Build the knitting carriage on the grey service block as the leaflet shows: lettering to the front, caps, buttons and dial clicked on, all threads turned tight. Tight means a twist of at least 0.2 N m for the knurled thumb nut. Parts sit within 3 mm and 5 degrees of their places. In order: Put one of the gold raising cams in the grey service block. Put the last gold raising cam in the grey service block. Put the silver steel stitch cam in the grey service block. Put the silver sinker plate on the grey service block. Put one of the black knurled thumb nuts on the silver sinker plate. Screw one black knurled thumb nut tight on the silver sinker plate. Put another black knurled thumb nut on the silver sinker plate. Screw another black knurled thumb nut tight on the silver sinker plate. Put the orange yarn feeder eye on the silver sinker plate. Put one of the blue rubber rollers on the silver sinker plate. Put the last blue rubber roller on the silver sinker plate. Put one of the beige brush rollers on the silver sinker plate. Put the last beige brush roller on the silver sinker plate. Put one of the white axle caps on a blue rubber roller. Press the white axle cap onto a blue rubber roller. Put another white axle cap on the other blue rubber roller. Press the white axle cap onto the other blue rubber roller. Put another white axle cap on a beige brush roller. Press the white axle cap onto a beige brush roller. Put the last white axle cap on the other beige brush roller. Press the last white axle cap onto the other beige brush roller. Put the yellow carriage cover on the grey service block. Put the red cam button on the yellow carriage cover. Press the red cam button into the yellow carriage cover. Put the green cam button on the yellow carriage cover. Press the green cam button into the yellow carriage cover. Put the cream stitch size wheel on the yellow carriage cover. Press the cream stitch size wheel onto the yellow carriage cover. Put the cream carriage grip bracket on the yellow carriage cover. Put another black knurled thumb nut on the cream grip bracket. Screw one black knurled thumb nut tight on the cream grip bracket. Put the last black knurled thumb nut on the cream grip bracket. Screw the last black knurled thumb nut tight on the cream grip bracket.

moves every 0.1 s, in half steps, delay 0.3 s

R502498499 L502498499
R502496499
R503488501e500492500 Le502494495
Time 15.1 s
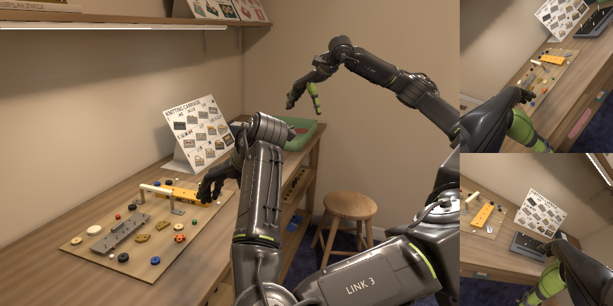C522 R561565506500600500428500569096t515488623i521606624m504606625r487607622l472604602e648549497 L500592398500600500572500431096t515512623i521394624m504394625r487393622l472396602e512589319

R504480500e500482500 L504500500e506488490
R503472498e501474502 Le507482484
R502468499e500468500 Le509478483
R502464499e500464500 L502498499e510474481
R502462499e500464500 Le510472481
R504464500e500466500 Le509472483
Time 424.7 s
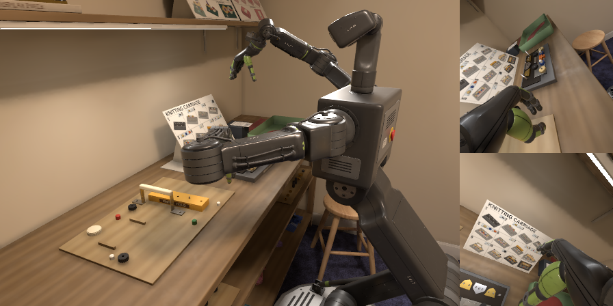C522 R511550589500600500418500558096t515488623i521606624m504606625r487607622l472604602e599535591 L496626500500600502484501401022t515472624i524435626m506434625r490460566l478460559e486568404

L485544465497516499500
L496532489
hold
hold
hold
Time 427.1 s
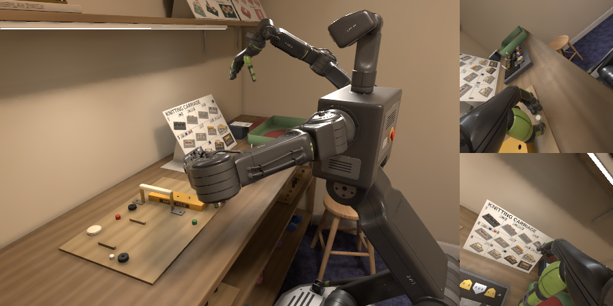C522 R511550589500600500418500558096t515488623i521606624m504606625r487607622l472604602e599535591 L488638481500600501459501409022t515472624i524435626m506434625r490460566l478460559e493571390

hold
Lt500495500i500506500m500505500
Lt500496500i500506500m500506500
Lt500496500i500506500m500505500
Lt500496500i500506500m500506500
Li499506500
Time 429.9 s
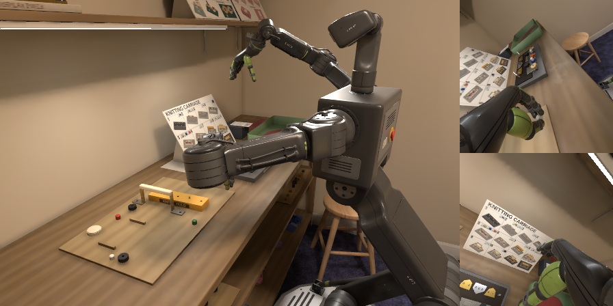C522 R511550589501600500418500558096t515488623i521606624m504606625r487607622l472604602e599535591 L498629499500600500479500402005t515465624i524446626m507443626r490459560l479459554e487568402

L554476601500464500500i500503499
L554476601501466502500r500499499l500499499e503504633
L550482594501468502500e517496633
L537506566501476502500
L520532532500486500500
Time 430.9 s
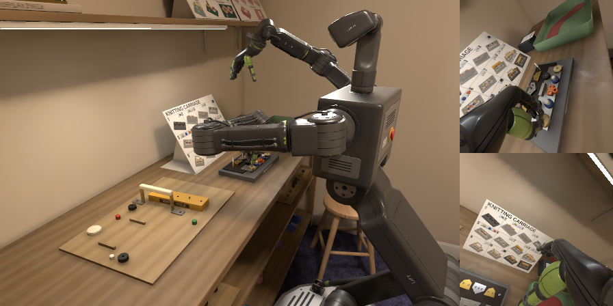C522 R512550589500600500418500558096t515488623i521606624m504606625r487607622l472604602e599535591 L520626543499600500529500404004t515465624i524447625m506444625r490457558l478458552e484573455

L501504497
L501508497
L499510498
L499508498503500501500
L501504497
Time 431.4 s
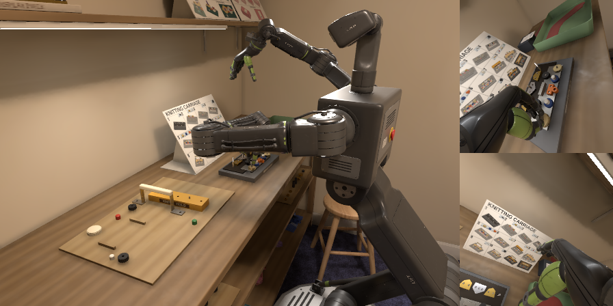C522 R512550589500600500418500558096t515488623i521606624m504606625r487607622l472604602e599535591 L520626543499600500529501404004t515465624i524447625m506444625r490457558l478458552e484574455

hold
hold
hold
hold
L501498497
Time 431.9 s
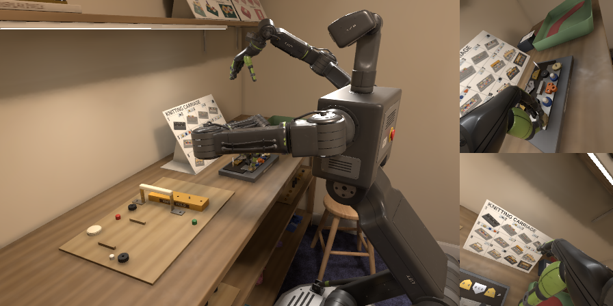C522 R512550589500600500418500558096t515488623i521606624m504606625r487607622l472604602e599535591 L520629543499600501529502404004t515465624i524447625m506444625r490457558l478458552e484575454

L500498496
hold
hold
Lt500495499i499501500
Lt500496499m500504499r500501500l501501501
Lt500498500i500501500m500502500
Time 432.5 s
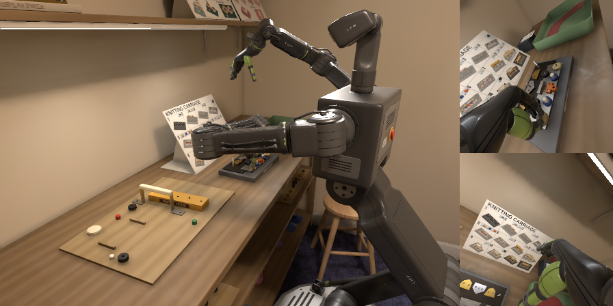C522 R512550589500600500418500558096t515488623i521606624m504606625r487607622l472604602e599535591 L520629542499600501529502404004t515465624i524447625m506443625r490457558l478458552e484575454

L501500497t500500499i500501500m500501500r500499500l500499500
L501502497t500502500i500499500m500498500r500499500l500499499
Lt500504500i500496499m500496499
Lt500505500i500495499m500495499
Lt500502500
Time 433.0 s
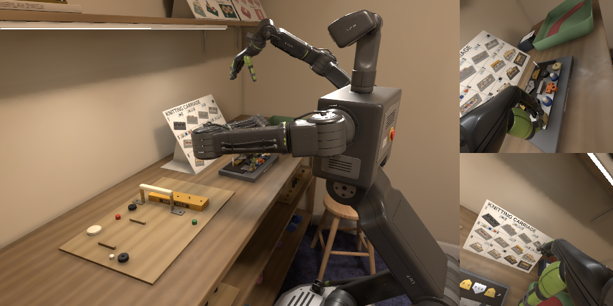C522 R512550589500600500418500558096t515488623i521606624m504606625r487607622l472604602e599535591 L520629542499600501529502404006t515465624i524446626m506443626r490458558l478459553e484575454

L501492497i500497500l500500501
L501480497i500496500m500499500r500502503l500500502
L498476505499500498500t500500501r500501503l501502505
L495484516l500502503
L494494522t500501500r500502504l500501503
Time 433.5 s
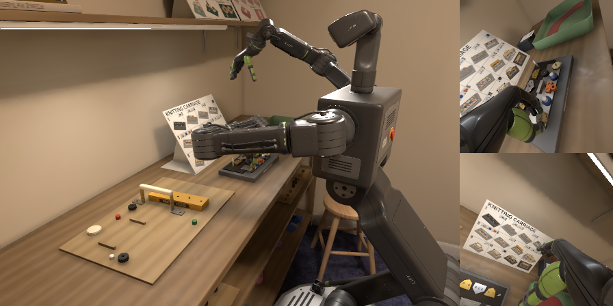C522 R512550589500600500418500558096t515488623i521606624m504606625r487607622l472604602e599535591 L520629542499600501529502404015t515469624i524441625m506437625r490457558l478458552e484575454

L494502517
L496506509500500500500r500501504l500500502
L499510503r500500502
L500516500
L499520498r500500501l501500501
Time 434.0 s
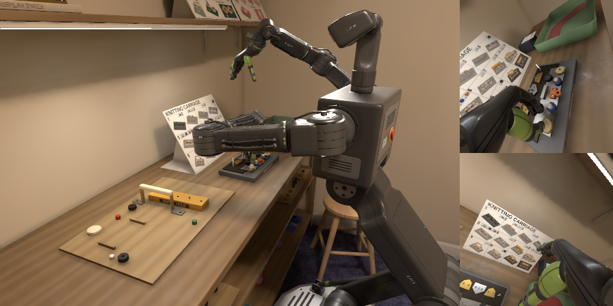C522 R512550589500600500418500558096t515488623i521606624m504606625r487607622l472604602e599535591 L519626546500600501529501404017t515469624i524437625m506437625r490460563l478460557e485574457

L499522498t501497500l501501501
Lt501496500
hold
L497522495t502495500
hold
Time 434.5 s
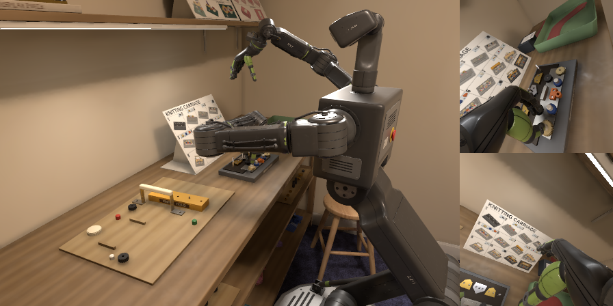C522 R512549589500600500418500558096t515488623i521606624m504606625r487607622l472604602e599535591 L519626547500600501529501404020t514472624i524437625m506437625r490460566l479460559e485574458

L500522496t502495500
Lt501495500
L501522497
Lt502495500
Lt502495500
hold
L501518497t502497499i500497500m500497500
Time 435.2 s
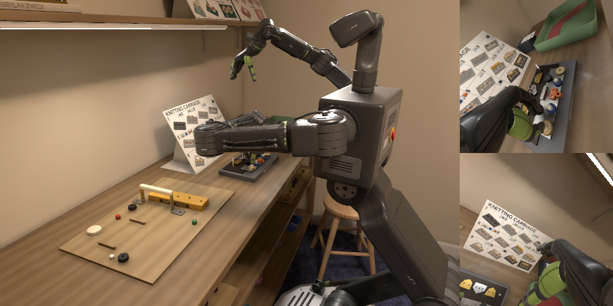C522 R512550589500600500418500558096t515488623i521606624m504606625r487607622l472604602e598535591 L519626547500600500529500404018t514471625i524437625m506437625r490460566l479461559e485574458

L498510497t502498499
L499502498
L499492498e499492498
L501474497t502499499e497478499
L500450496t500502500
L486446476500488500500
L462462444500470500500
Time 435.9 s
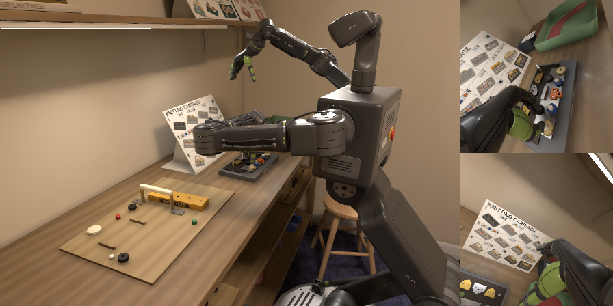C522 R511550589500600500418500558096t515488623i521606624m504606625r487607622l472604602e599535591 L518625547500600500529500404020t516469624i524434625m506434625r490460566l479461559e485573458

L440480417500458500500t499502500
L431492406500452500500
L429498402497450499500e489494419
L431500401497450499500e493494414
L431498401498450501500e500494418
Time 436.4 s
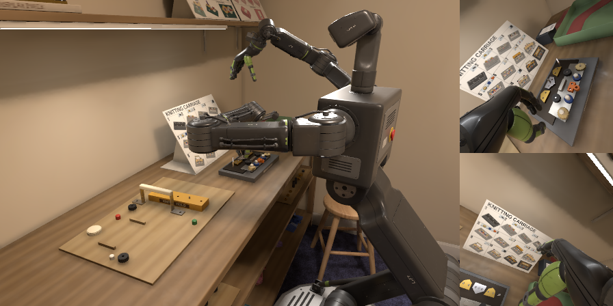C522 R512550589500600500418500558096t515488623i521606624m504606625r487607622l472604602e599535591 L509616534500600501550501414022t516472624i524434625m506434625r490460566l479461559e482568448

L430498404498450501500e505494422
L429502402497450499500e509500417
L429498402497448499500e513498424
L429498402498448501500e516494427
L429502402498450501500
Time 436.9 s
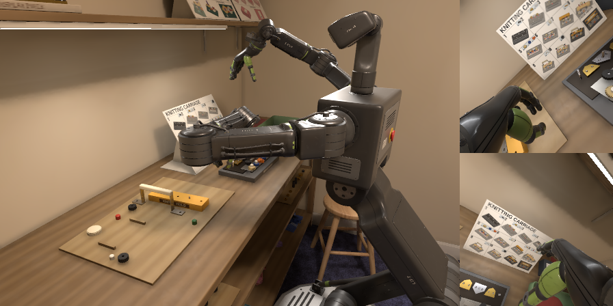C522 R511550589500600500418500558096t515488623i521606624m504606625r487607622l472604602e599536591 L490616508500600500584500446023t515473624i524434625m506434625r490460566l479461559e481567425

L429498402498450501500
L433500405498450501500
L431498406498450501500
L429498405498450501500e523492451
L429498402498448501500
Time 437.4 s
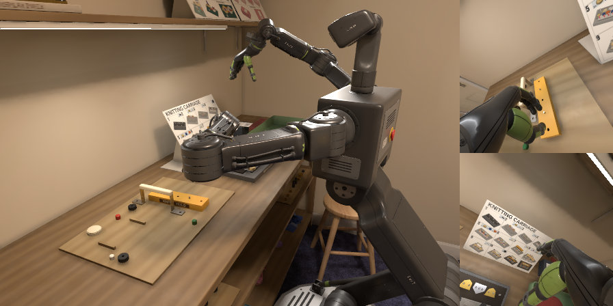C522 R511550589500600500418500558096t515488623i521606624m504606625r487607622l472604602e599535591 L470616481501600500600500491023t515473624i524434625m506434625r490460566l479461559e486566404

L430496404498448501500
L430498404500450500500
L431498406500450500500
L433498405498450501500
L430498404498450501500e503494494
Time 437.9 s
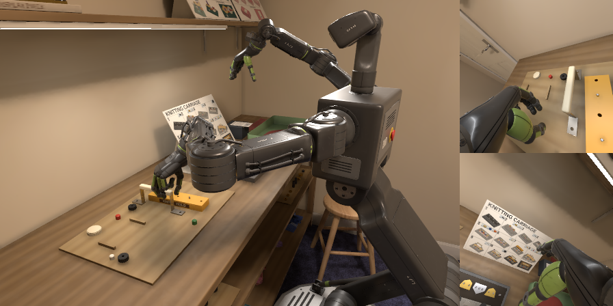C522 R511550589500600500418500558096t515488623i521606624m504606625r487607622l472604602e599535591 L450616455501600500592499539023t515473624i524434625m506434625r490460566l479461559e492565391

L431498406498450501500
L430496404497450502500
L437506412497454502500
L446520425499460503500
L464536447499472503500
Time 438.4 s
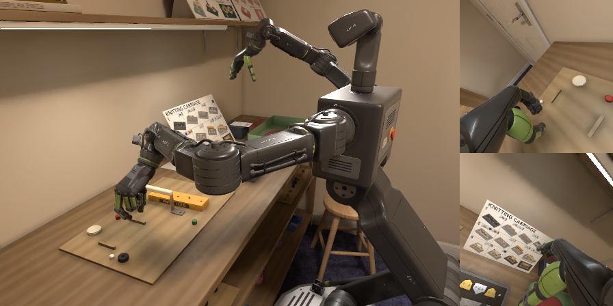C522 R511550589500600500418500558096t515488623i521606624m504606625r487607622l472604602e599535591 L430616429502600501564498577023t515473624i524434625m506434625r490460566l479461559e494565388

L484548475498486501500
L496556493
L503560501
L504546503
L504520503e499498503
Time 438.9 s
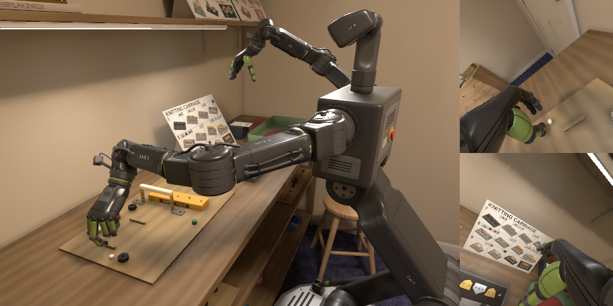C522 R511550589500600500418500558096t515488623i521606624m504606625r487607622l472604602e599535591 L419626414502600501541499591023t515473624i524434625m506434625r490460566l479461559e492568392

L503500501e497494504
hold
hold
hold
hold
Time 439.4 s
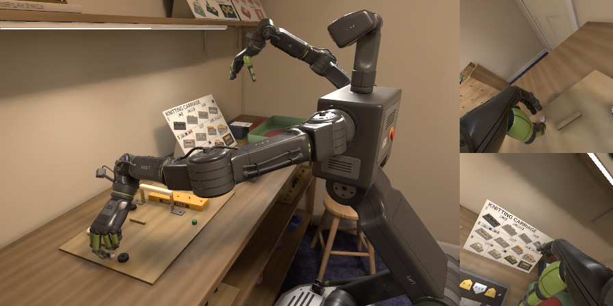C522 R511549589500600500418500558096t515488623i521606624m504606625r487607622l472604602e599535591 L419634414501600500541499591023t515473624i524434625m506434625r490460566l479461559e491570393

hold
L504494503
hold
L504496503
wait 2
L502506499502498503500
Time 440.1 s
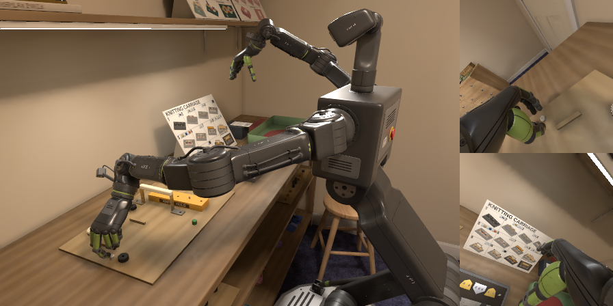C522 R511550589500600500418500558096t515488623i521606624m504606625r487607622l472604602e599535591 L420633414501600500541499591023t515473624i524434625m506434625r490460566l479461559e491570393

L501516497
L503518496
L503516501499500503500
L503512501
L503508501
hold
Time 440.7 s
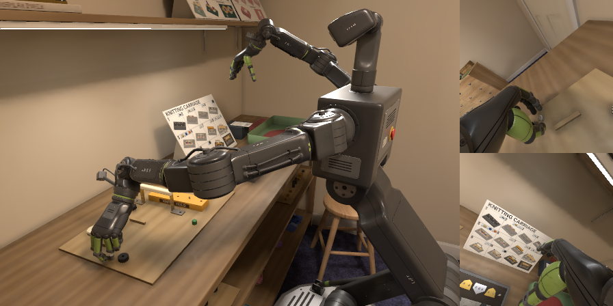C522 R511550589500600500418500558096t515488623i521606624m504606625r487607622l472604602e599535591 L419637414500600501540499591023t515473624i524434625m506434625r490460566l479461559e491571393

Lt500497500i499500500m500501500
Lt500494499i499502500m500503499r500499498l500500498
Lr500500497
Lt501494499i500502500l501500497
L503498498t500503501i501498501m500498501r500500502l500500502
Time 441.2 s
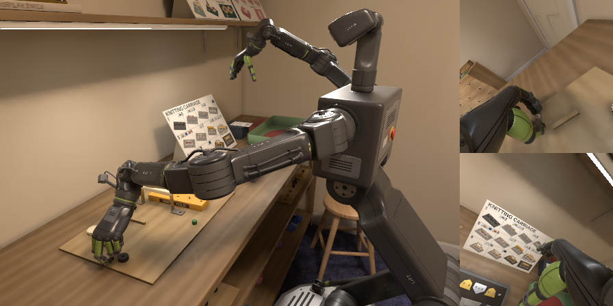C522 R511550589500600500418500558096t515488623i521606624m504606625r487607622l472604602e599535591 L419638414498600501540500591022t515472624i524434625m506434625r490460566l479461559e491571393

L503496498t500506501r500500502l500500502
L502496499
Lt499504501i500497500r500500501l500500501
Lt499502501
hold
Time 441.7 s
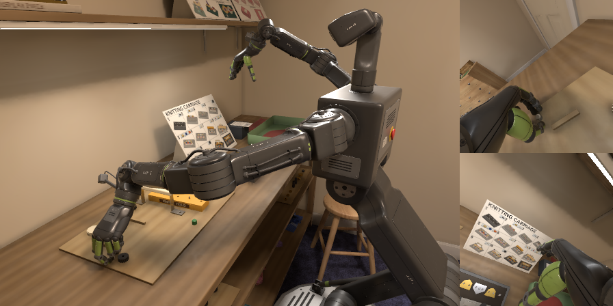C522 R511550589500600500418500558096t515488623i521606624m504606625r487607622l472604602e599535591 L419638414499600501540500591021t515471624i524435625m506435625r490460565l479461559e491571393

Lt500495500i500505500m500505500
Lt500494500i500505500
Lt500493500i500505500m500505500
Lt500494500i500505500m500505500
Lt500494499i500505500m500505500
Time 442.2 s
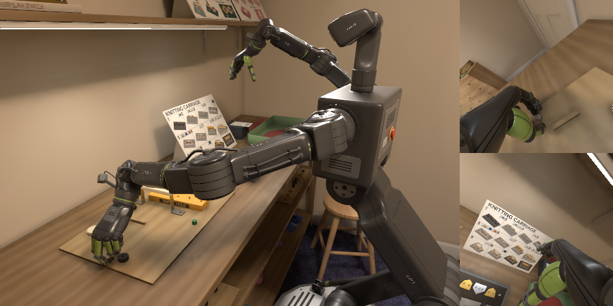C522 R511550589500600500418500558096t515488623i521606624m504606625r487607622l472604602e599535591 L419638414499600501540500591020t515472625i524435626m506437625r490460566l478461560e491571393

Lt500493499i500506500m500505500
Lt500497500i500506500m500501500
Lt500499500i500506500
Lt500497499m500502499
Lt500493498i499502499m500505498r500500499l500500499
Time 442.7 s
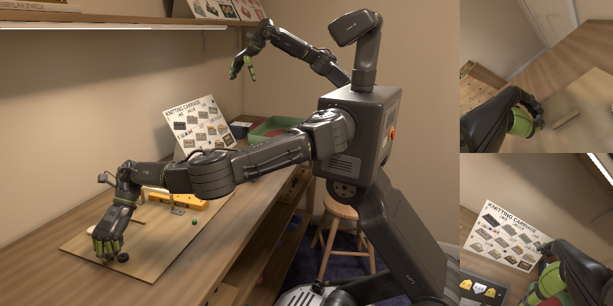C522 R511550589500600500418500558096t515488623i521606624m504606625r487607622l472604602e599535591 L419638414499600501540500591007t515465625i524443626m506443626r490460566l478461560e491571393

Lt501490497i499502498m500506498r500500497l501500497
Lm500505498
Lt501490497r500500497
Lt500490497i499503499r500500497l501500498
Lm499505498l500500498
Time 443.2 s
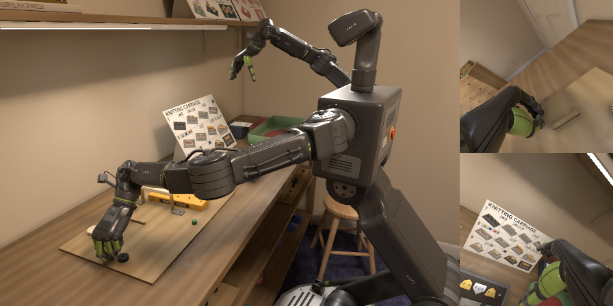C522 R511550589500600500418500558096t515488623i521606624m504606625r487607622l472604602e599535591 L419638414499600501540500592005t515464625i524446625m506443626r490460564l479461558e491571393

L503492501r500500497l500500498
L503462501
L501426502r500499498l500499498
L506408506
L512406514500506500500
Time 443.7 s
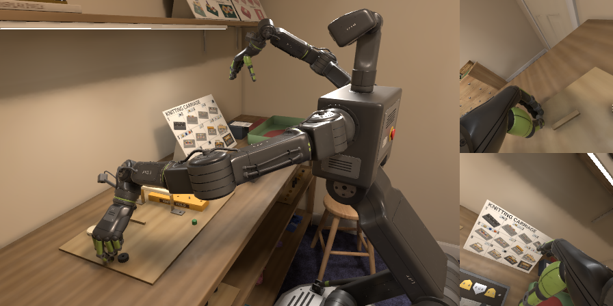C522 R511550589500600500418500558096t515488623i521606624m504606625r487607622l472604602e599535591 L419637414499600501540500591004t516464625i524445625m506443626r491460560l479461555e491571393

L530426541500518500500r499499499l500499499
L550450568500532500500
L565474587499540498500e506490490
L572490597501544497500m500506498r500499499e501494497
L573498599501546497500e497500504
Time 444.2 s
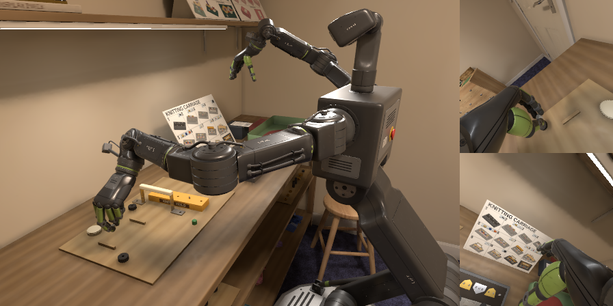C522 R511550589500600500418500558096t515488623i521606624m504606625r487607622l472604602e599535591 L424616420498600501549500587004t516463625i524445625m506443626r490459558l479459553e493566390

L574500600500548500500e492500511
L572498600500546500500
L574498600501546497500
L573498599501546497500
L574498600502546499500
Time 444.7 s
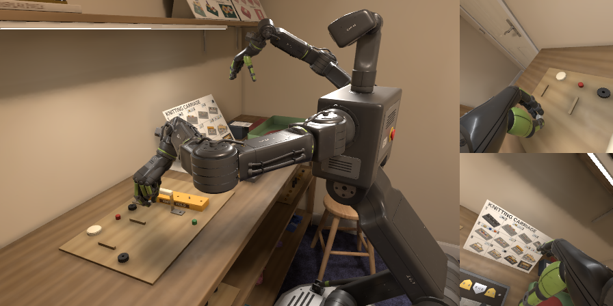C522 R511549589500600500418500558096t515488623i521606624m504606625r487607622l472604602e599535591 L442614446498600501581501559004t516464625i524445625m506443626r490458558l478459552e493565389

L572498597502546499500e476498548
L572498597499546498500t499491498m500506497e474498556
L573496599500546500500e473496563
L573498599502546499500
L572498597502546499500
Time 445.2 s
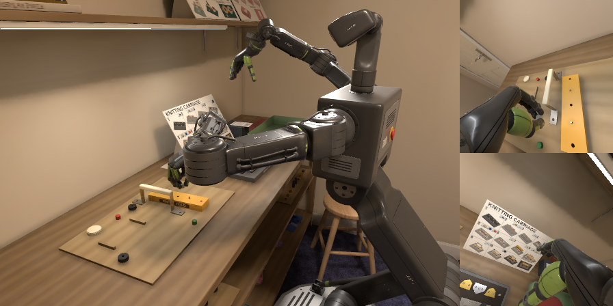C522 R511550589500600500418500558096t515488623i521606624m504606625r487607622l472604602e599535591 L462614473499600501598500520004t516464625i524445625m506443626r490458558l478459552e488566399

L572498597500546500500
L572496597500546500500
L572498597502546499500e489498579
L571498595502546499500e495496581
L571496595500546500500e499496585
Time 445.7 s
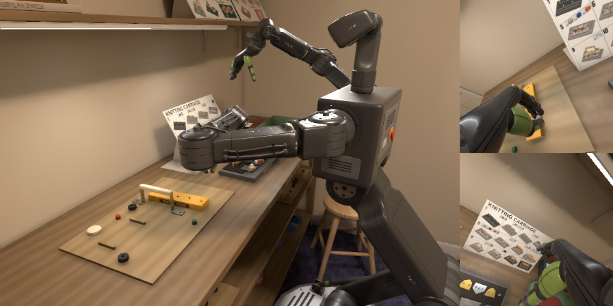C522 R511550589500600500418500558096t515488623i521606624m504606625r487607622l472604602e599535591 L481614500499600500597501476004t515464625i524445625m506444626r490458558l478459552e482566418

L572498597500546500500
L570498596503544501500
L571498595503546501500
L570498594502546499500e519496579
L571498595502546499500
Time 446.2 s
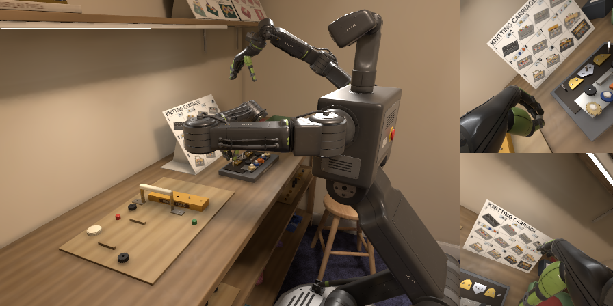C522 R511550589500600500418500558096t515488623i521606624m504606625r487607622l472604602e599535591 L501614526500600499578500437004t515464625i524445625m506444626r490458558l478459552e481566442

L570496596503546501500
L570498596503546501500
L569498594503546501500
L569496594502544499500e544498574
L568500593503544501500
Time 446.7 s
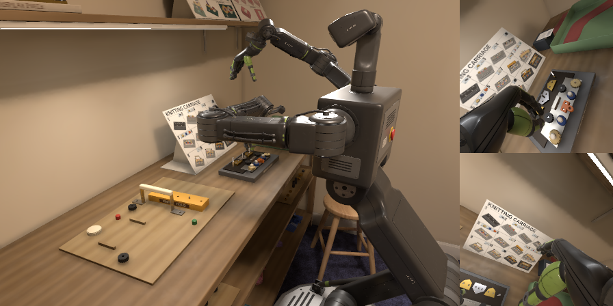C522 R512550589500600500418500558096t515488623i521606624m504606625r487607622l472604602e599535591 L521614553499600500544500410004t515464625i524445625m506444626r490458558l478459552e487566465

L553516574503536501500
L538534552502526499500
L518550524502512499500
L503554505
L496532497503500501500
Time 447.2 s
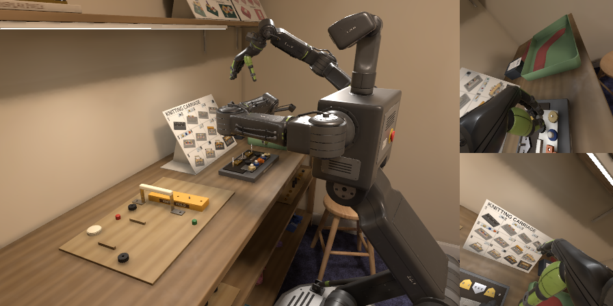C522 R512550589500600500418500558096t515488623i521606624m504606625r487607622l472604602e598536591 L538617577499600500507500400004t515464625i524445625m506444626r490458558l478459552e500568485

hold
L500500496
hold
L501498497
hold
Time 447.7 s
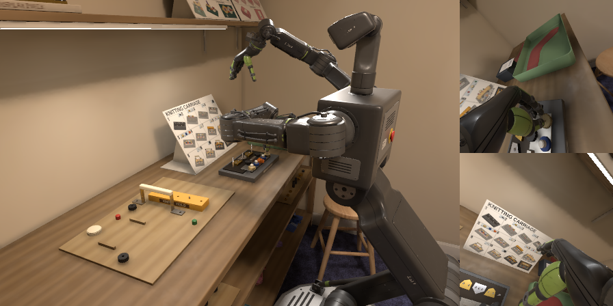C522 R511550589500600500418500558096t515488623i521606624m504606625r487607622l472604602e598536591 L539626579499600501503501400004t515464625i524445625m506444626r490458558l478459552e503574487

L500496496
L499498494t498490496i499502499
hold
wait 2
Lt500492498i500502500m500505498
L501500497t500494499r500500501l500500501
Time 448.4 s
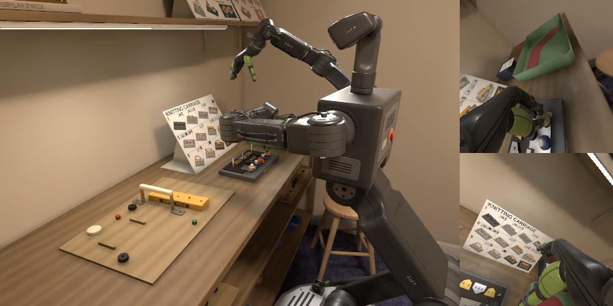C522 R512550589500600500418500558096t515488623i521606624m504606625r487607622l472604602e598536591 L539626578499600501503501400004t514464625i524445625m506443626r490458558l478459552e502574486

L503504498499500498500
L505510497t500493498m500506497
L503512498r500500501
L501508497
L500506496t500492498
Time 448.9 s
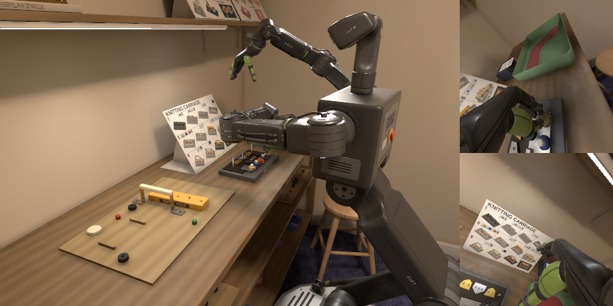C522 R512550589500600500418500558096t515488623i521606624m504606625r487607622l472604602e598536591 L539626578499600500503500400005t514464625i524445626m506443626r490458558l478459553e503575487

Lt500491497
Lt500490497r500500499
Li499502499l501500499
L501500497
L501494497r500499499
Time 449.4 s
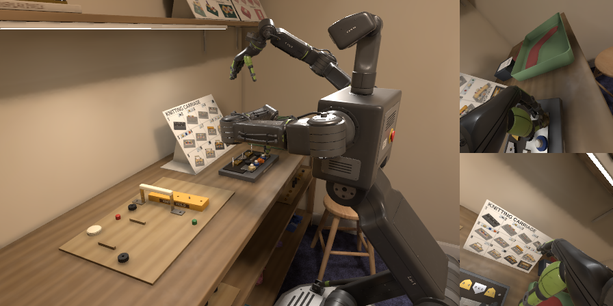C522 R512550589500600500418500558096t515488623i521606624m504606625r487607622l472604602e598536591 L540628578500600500503500400004t515464625i524445626m507443626r490458559l478459553e503576487

L500492496
L500496496
L500502496
L500506496
L500506496
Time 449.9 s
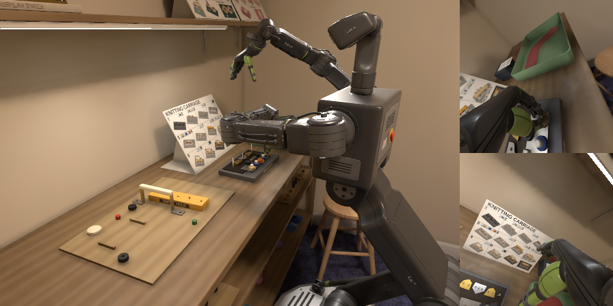C522 R512550589500600500418500558096t515488623i521606624m504606625r487607622l472604602e598536591 L540628578500600500503500400004t515463625i524445626m507443626r490458558l479459552e503575487

hold
hold
L500498496
L500492496
L501496497
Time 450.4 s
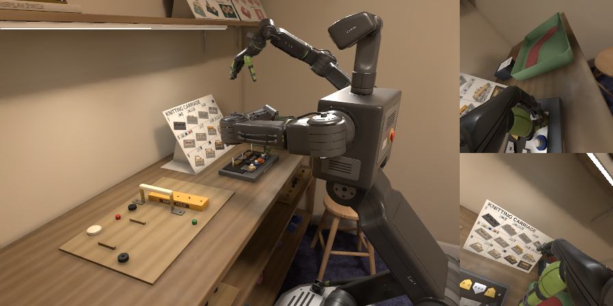C522 R512550589500600500418500558096t515488623i521606624m504606625r487607622l472604602e598536591 L540628578500600501503501400004t515463625i524445626m507443626r490457558l479459552e503576486

L500500500
L500504500
L501506497
Lt501491497i500503499m499507497
hold
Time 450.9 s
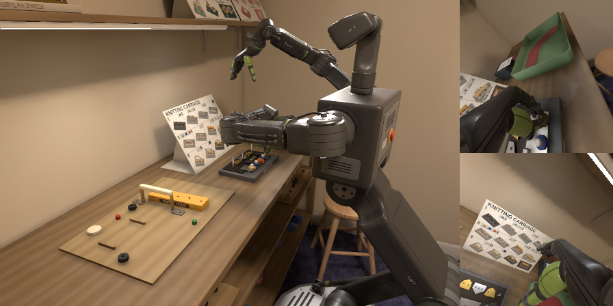C522 R512550589500600500418500558096t515488623i521606624m504606625r487607622l472604602e598536591 L540628578500600500503500400004t515463625i524445626m507443626r490457558l479459552e503576487

hold
hold
L501500497t500493498i499501499m500504498
L501502497t500497500i500501500m500501500
Lt500501500i500499500m500498500
